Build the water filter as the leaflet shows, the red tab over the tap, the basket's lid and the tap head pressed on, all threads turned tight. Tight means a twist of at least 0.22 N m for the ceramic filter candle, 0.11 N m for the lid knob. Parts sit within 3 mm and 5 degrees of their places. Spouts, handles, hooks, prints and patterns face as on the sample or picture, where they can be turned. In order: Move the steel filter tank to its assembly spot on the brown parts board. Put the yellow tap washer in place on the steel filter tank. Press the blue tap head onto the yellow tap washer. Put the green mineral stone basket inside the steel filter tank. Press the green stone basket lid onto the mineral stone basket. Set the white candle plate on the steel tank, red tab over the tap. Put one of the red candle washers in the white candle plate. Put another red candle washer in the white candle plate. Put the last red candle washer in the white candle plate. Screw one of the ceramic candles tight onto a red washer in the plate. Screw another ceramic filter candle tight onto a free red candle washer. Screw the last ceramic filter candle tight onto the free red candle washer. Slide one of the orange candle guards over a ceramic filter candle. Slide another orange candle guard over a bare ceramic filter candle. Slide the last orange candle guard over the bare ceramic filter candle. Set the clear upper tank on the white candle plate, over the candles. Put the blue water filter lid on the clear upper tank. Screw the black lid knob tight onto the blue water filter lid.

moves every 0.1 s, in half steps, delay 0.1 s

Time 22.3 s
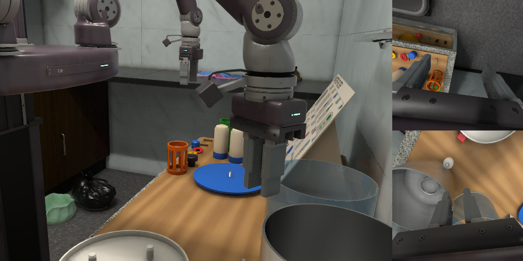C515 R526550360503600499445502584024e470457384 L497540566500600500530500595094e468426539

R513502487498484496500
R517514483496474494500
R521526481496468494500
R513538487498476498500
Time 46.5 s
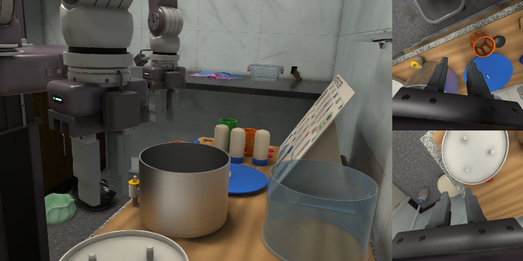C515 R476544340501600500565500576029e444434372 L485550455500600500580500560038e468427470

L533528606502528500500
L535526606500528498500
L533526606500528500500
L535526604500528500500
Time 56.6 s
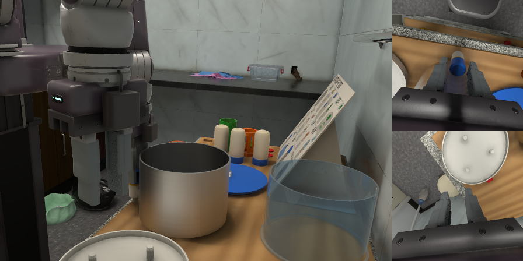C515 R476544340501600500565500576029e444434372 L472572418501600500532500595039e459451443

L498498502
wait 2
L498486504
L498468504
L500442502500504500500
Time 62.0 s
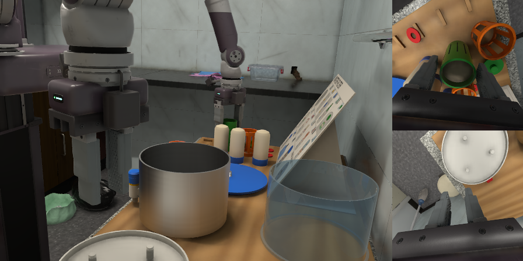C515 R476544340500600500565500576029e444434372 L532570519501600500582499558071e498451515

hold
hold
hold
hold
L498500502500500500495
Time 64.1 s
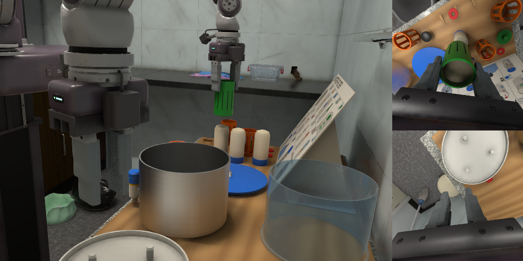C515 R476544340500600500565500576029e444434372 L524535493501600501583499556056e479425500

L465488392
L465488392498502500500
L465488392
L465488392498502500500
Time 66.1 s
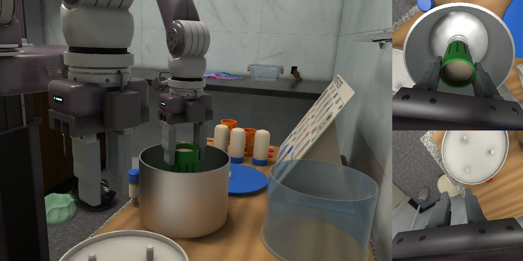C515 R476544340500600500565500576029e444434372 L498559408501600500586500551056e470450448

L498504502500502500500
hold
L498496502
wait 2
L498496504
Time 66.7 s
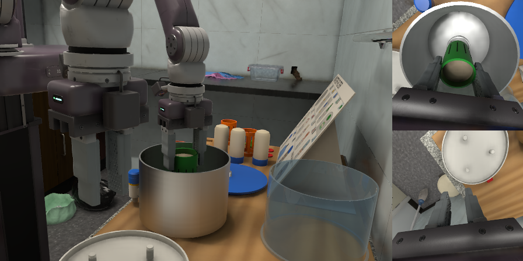C515 R476544340500600500565500576029e444434372 L498561408501600500587500550056e471452447

hold
hold
hold
L500506504
L502514504498500500500
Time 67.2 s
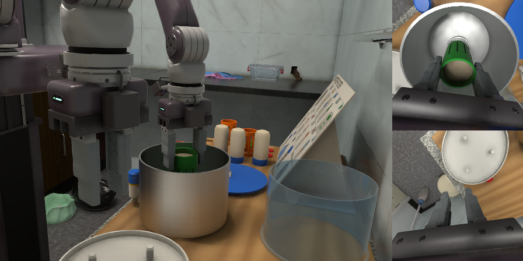C515 R476544340500600500565500576029e444434372 L498561409501600500587500550056e471452447

L502518504
L500518504
L498518502
L498516502
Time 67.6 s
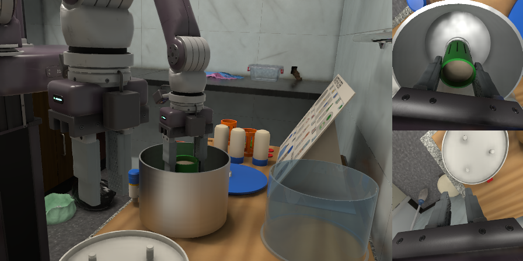C515 R476544340500600500565500576029e444434372 L498565409500600499587500550056e472455447

L498516502
L498512502
L500504502
hold
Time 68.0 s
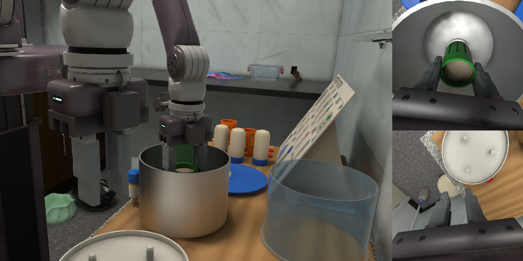C515 R476544340500600500565500576029e444434372 L498569409500600499587500550056e472458446

hold
hold
L498498502500500500512
hold
hold
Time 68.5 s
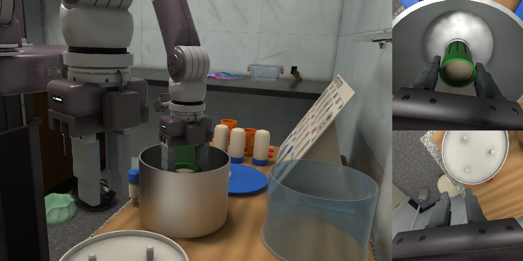C515 R476544340500600500565500576029e444434372 L498569409501600499587500550062e472458446

hold
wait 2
L498486504
L498470502
L498448502
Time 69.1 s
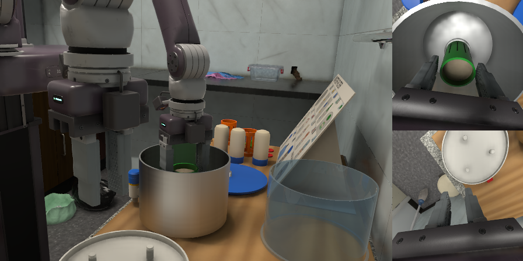C515 R476544340500600500565500576029e444434372 L498567409500600499587500550068e472457446

L500430506500500500496
L507414518
L514414537500500500495
L528442566
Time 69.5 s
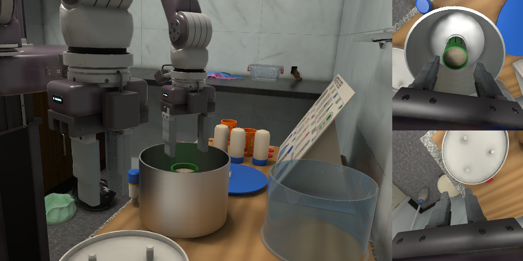C515 R476544340500600500565500576029e444434372 L499552411501600499587500550061e470447450

L540474590
L547496601502502500500
L547506603502502500495
L547510603
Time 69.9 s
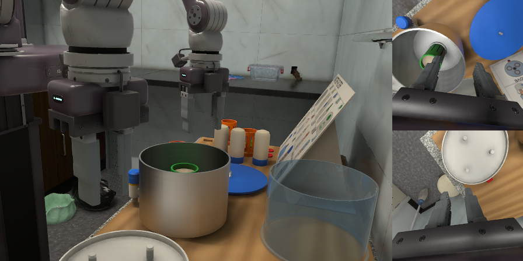C515 R476544340500600500565500576029e444434372 L508547430501600499587500549056e474438461

L547510603
L545510603502502500500
L547508603502502500496
L547510603
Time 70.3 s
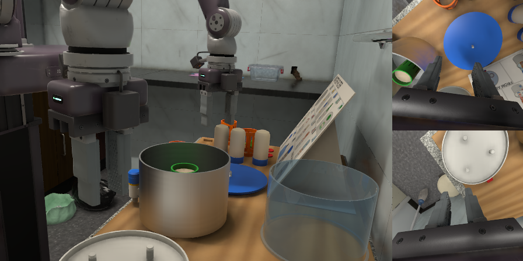C515 R476544340501600500565500576029e444434372 L517549448500600499587500549056e481437472

L547510605502502498497
L547510605
L547510603
L547510603
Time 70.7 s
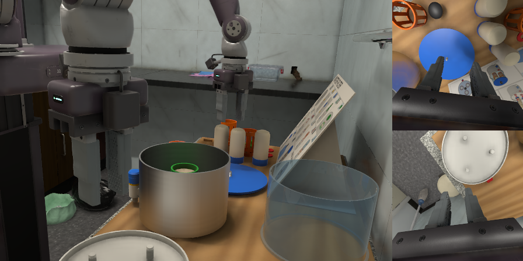C515 R476544340501600500565500576029e444434372 L528551473501600499588500548049e488438484

L547510603502500500495
L549510603
L547510603502502500500
L547510603
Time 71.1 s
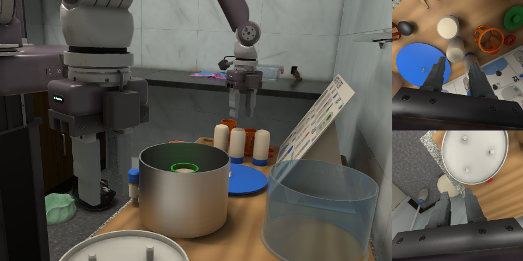C515 R476544340501600500565500576029e444434372 L539554494500600499588500548044e494442497

L547510603502502498495
L547510603
L545516601502500498497
L542534591
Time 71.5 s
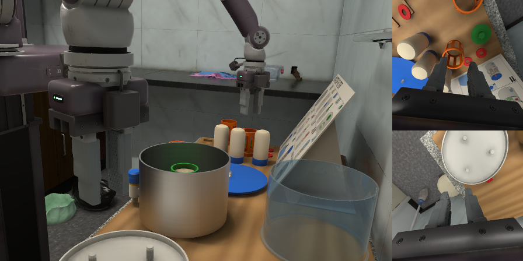C515 R476544340501600500565500576029e443434372 L549556515500600500589500546036e499448510

L535556578502502500500
L523576551
L510582523
L501564508
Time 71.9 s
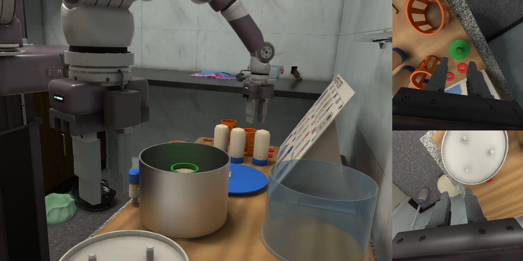C515 R476544340500600500565500576029e443434372 L555569529499600500589501546036e504463519

L498540502502500498497
L498518500
L498506500500500498500
L498500500
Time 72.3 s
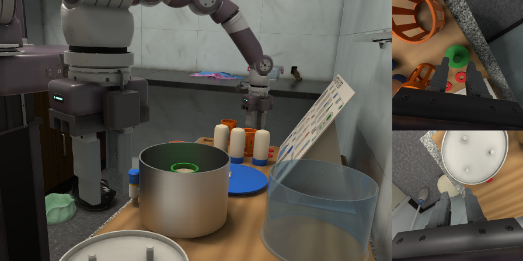C515 R476544340500600500565500576029e443434372 L556577530500600501589499546033e506471520

hold
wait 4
L498498498
hold
hold
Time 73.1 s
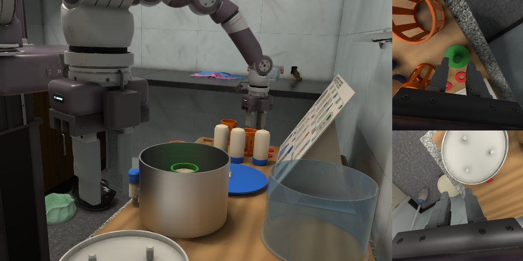C515 R476544340500600500565500576029e443434372 L556577530501600500589499546033e506471520

hold
L498506500
L498516500
L498528500
L498534500500502500500
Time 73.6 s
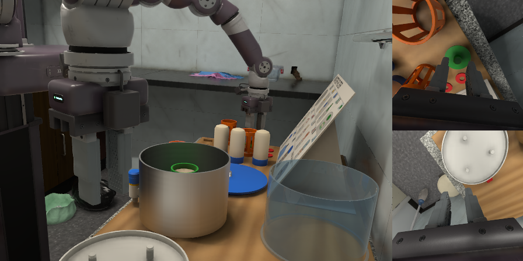C515 R476544340500600500565500576029e443434372 L555579529500600500589499546033e506473520

L498532500
L498522500
L498510500
hold
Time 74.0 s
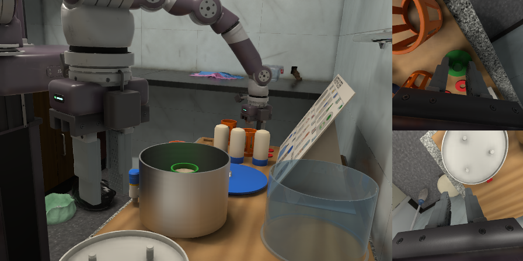C515 R476544340500600500565500576029e443434372 L556585529500600500589500545033e507479520

hold
L498498500500500500475
hold
hold
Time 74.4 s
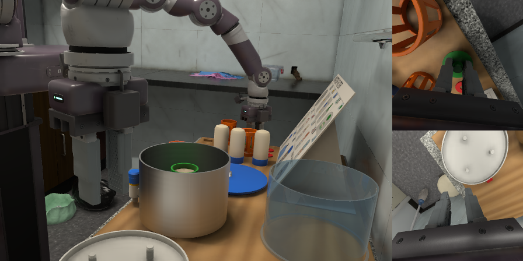C515 R476544340500600500565500576029e443434372 L555586529500600500589500545017e507479520

hold
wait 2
L498484500
L498466500
L498438500
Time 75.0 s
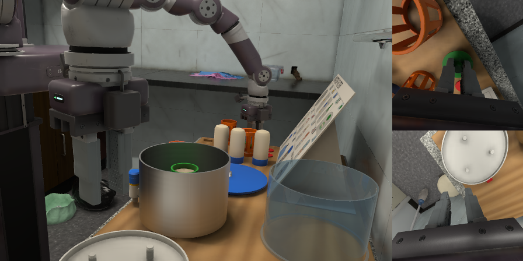C515 R476544340500600500565500576029e443434372 L556584529501600500589499545017e507478520

L496416498
L491402485
L482404463
L468426436
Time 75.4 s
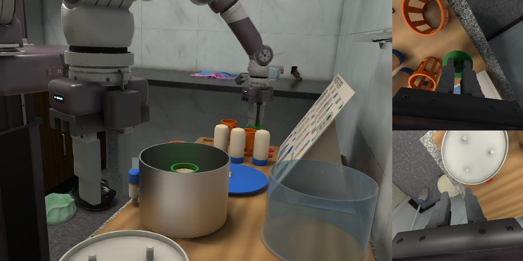C515 R476544340500600500565500576029e443434372 L555566527501600501589499545017e504464518

L456454413
L449474401
L447482399
L447486399
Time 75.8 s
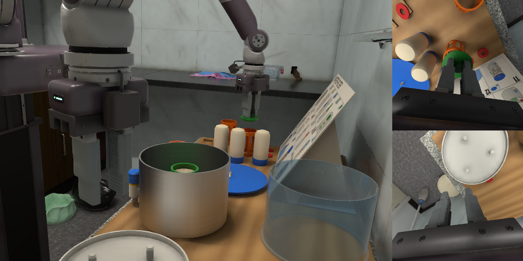C515 R476544340500600500565500576029e444434372 L546557509501600501589499545017e499449508

L449486399
L449486399
L449486397
L447486397
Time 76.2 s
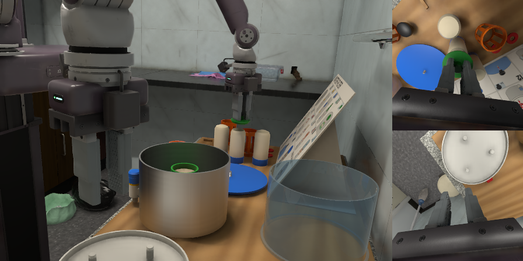C515 R476544340500600500565500576029e444434372 L537555490501600501589499545017e494443495

L449484399
L449486399
L449486399
L449486399
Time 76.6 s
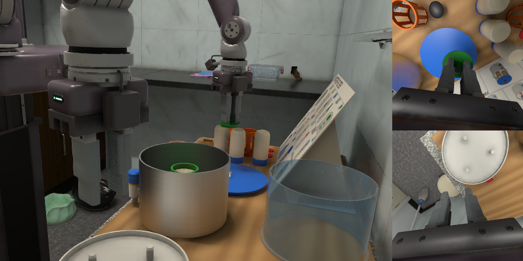C515 R476544340500600500565500576029e444434372 L525552465501600501589499545017e487439483

L449486399
L449486399
L449486399
L449486397
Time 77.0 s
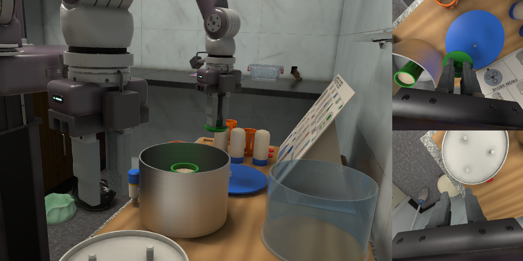C515 R476544340500600500565500576029e444434372 L515549443501600501589499545017e480437470

L449486397
L449486399
L451490401
L454506413
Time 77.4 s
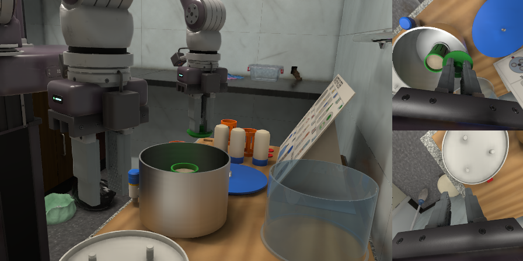C515 R476544340500600500565500576029e444434372 L504546421501600501589499545017e473439459

L463522428
L479530459
L493530486
L498518502
